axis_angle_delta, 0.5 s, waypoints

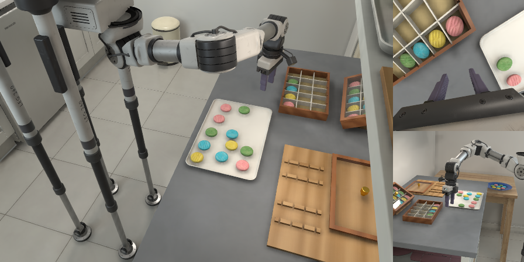R 673 221 62, 1 0 -100, -33 -95 0, 49. Base. Camera 738 -783 758, -24 68 -69, 95 31 -2

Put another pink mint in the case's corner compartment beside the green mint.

position: -10.9 -11.9 -0.9; rotation: 0.00 0.02 -1.00 23.6
